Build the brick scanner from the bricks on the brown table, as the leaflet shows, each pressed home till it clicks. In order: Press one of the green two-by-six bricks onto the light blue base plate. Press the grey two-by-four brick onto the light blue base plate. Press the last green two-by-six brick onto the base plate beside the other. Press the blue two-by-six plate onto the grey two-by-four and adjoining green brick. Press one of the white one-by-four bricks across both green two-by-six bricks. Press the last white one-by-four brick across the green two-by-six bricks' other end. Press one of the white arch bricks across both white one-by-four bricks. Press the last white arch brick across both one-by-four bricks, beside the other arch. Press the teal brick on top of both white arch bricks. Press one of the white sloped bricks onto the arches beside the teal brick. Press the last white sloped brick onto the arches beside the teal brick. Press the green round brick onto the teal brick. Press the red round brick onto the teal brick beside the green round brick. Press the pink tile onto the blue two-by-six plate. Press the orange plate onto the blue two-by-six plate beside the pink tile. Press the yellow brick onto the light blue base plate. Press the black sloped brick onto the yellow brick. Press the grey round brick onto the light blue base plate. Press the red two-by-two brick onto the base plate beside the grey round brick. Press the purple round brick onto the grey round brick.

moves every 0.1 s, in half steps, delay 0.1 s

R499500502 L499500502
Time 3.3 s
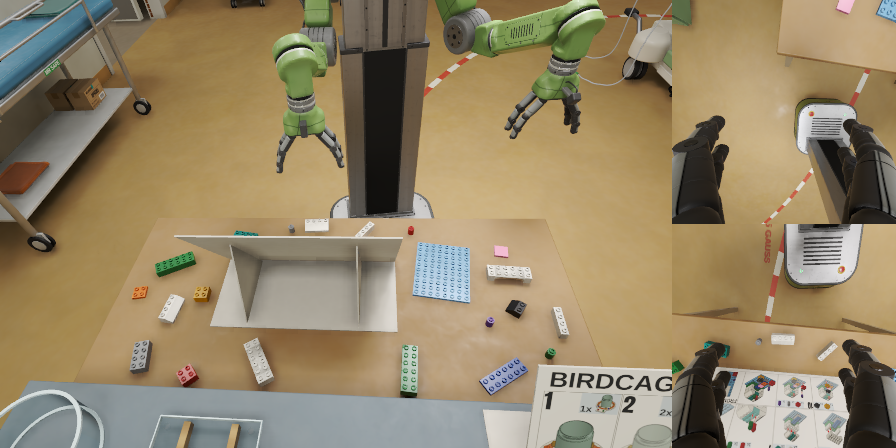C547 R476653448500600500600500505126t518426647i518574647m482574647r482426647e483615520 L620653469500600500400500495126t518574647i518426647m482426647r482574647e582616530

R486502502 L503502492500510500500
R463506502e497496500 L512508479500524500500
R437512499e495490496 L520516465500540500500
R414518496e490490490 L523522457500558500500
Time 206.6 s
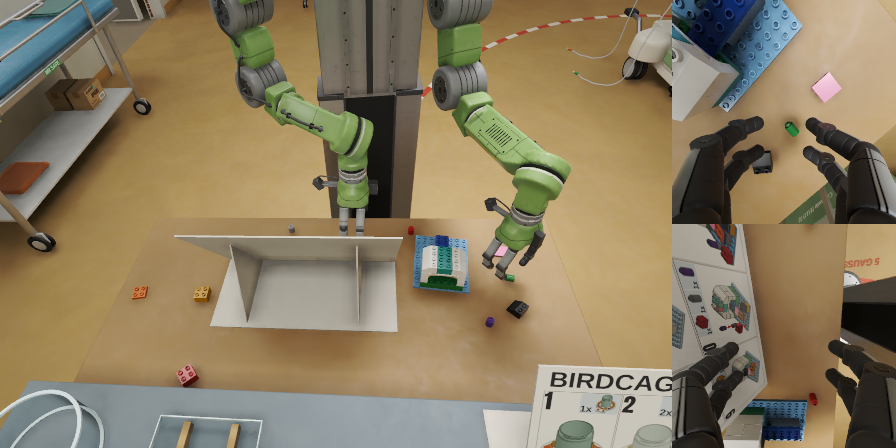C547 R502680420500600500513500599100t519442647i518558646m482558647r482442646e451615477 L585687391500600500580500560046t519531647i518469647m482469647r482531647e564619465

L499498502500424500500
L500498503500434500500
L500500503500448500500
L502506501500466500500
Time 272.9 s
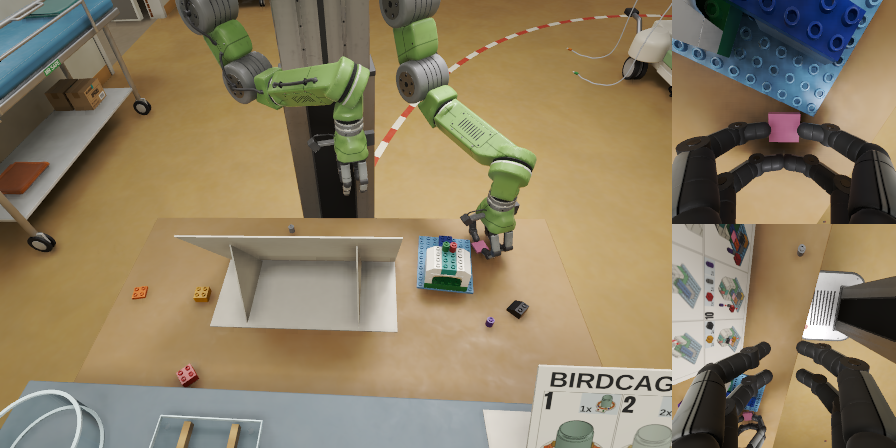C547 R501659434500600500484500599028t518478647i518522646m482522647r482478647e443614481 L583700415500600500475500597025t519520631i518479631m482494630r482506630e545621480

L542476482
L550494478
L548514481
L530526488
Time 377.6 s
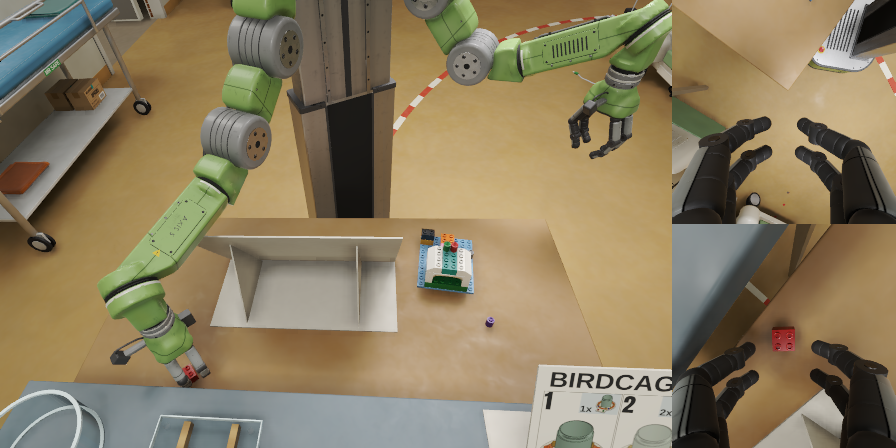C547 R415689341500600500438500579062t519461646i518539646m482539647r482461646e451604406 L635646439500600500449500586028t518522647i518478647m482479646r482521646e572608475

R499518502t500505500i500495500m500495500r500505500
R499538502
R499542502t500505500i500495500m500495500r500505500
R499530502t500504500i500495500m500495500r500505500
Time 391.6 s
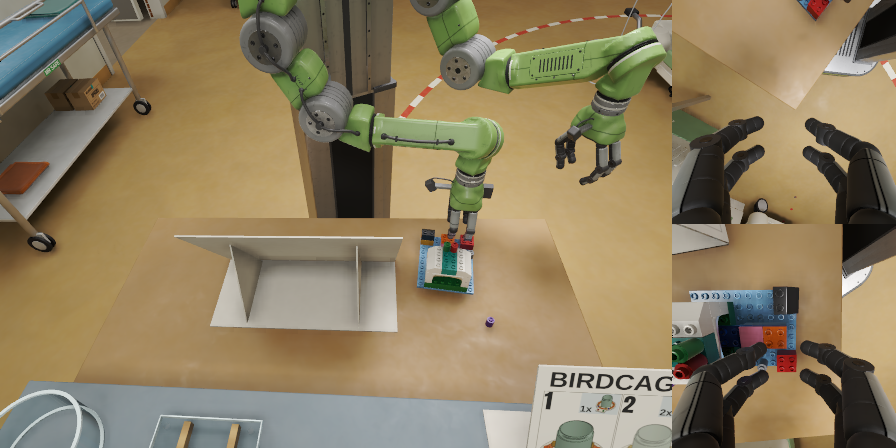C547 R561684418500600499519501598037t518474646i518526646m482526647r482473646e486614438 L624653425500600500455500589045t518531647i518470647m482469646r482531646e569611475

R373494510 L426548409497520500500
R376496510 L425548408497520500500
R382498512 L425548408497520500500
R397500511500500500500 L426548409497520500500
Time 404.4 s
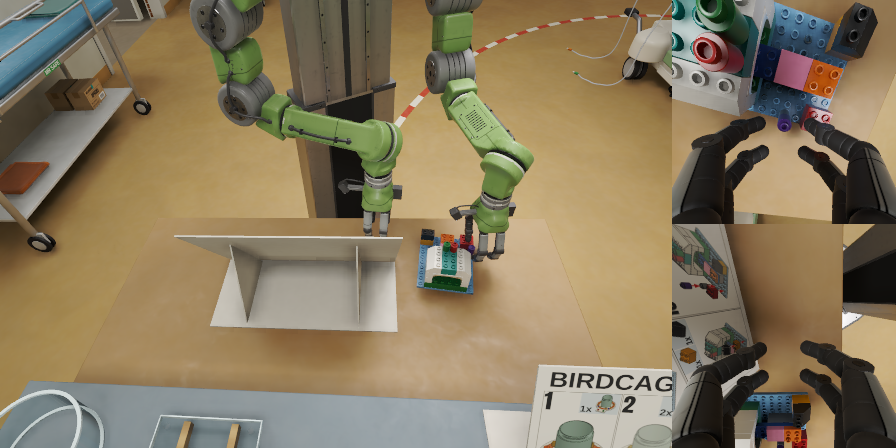C547 R516685421500600500519500598037t518474646i518526646m482526647r482473646e446611453 L575691407499600500494500600048t518532647i518469647m482472646r482528647e561618482

L500490503t500514500i500485500m500483500r500516500
L502478504t500507500i500492500
L502462507m500495500
L510446516
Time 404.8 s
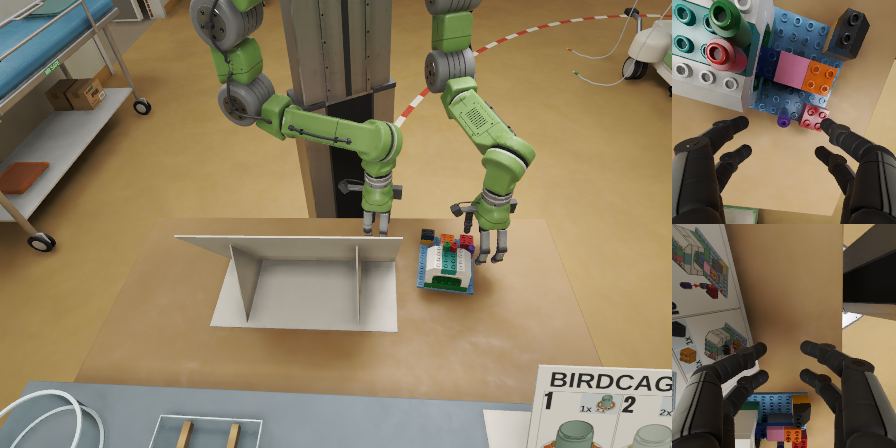C547 R516685421500600500519500598037t518474646i518526646m482526647r482473646e447611453 L575688407499600500494500600080t518548647i518452647m482453647r482546647e561618482

L517434526r500501500
L524428537498500499500
L528426542
L528434542501500498500
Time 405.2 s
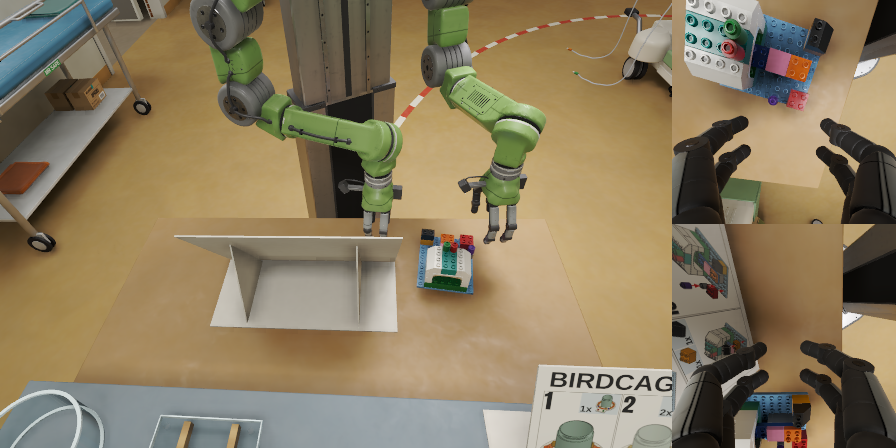C547 R516685421500600500519500598037t518474646i518526646m482526647r482473646e447611453 L579674413499600499494501600080t518548647i518452647m482453647r482547647e560617487

L524448537
L517472526
L512490517
L507500508
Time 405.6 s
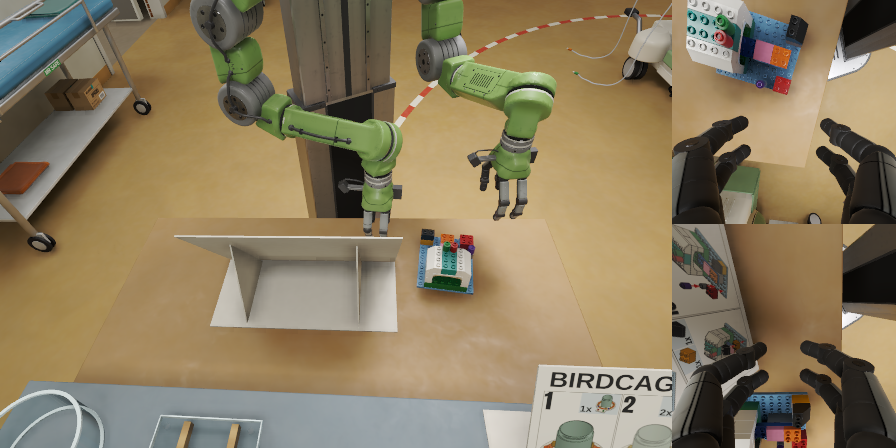C547 R516685421500600500519500598037t518474646i518526646m482526647r482473646e447611453 L584665420500600499494501600080t518548647i518452647m482453647r482547647e558615492

hold
hold
hold
hold
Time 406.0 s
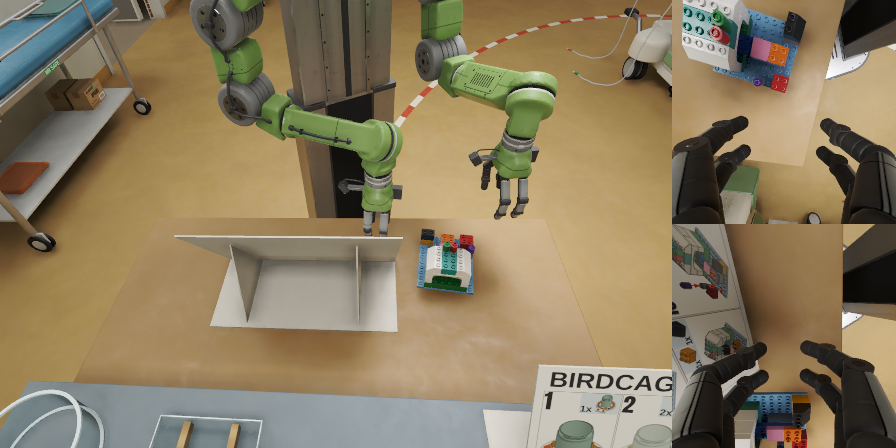C547 R516685421500600500519500598037t518474646i518526646m482526647r482473646e447611453 L584666421500600500494500600080t518548647i518452647m482453647r482547647e558614492

hold
hold
hold
hold
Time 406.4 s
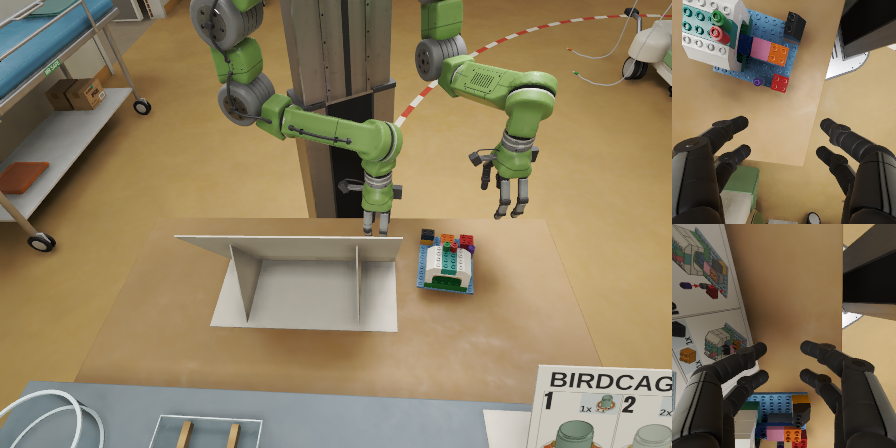C547 R516685421500600500519500598037t518474646i518526646m482526647r482473646e447611453 L584666421500600500494500600080t518548647i518452647m482453647r482547647e558615492

hold
hold
hold
hold
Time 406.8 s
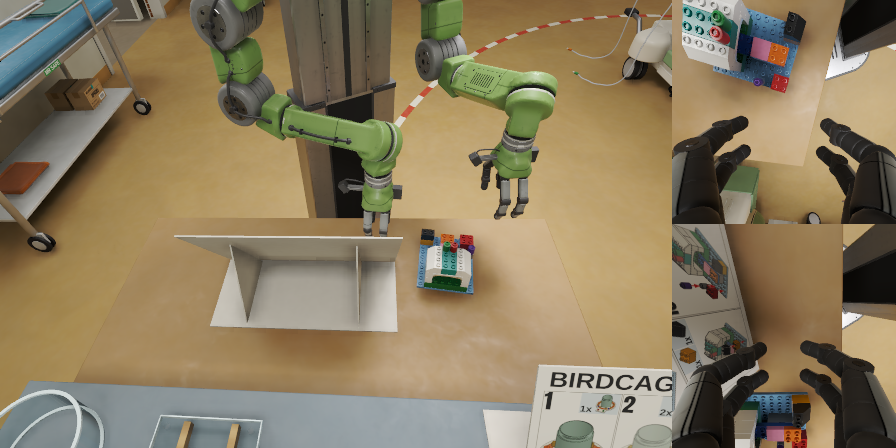C547 R516685421500600500519500598037t518474646i518526646m482526647r482473646e447611453 L584666421500600500494500600080t518548647i518452647m482453647r482547647e558615492

done
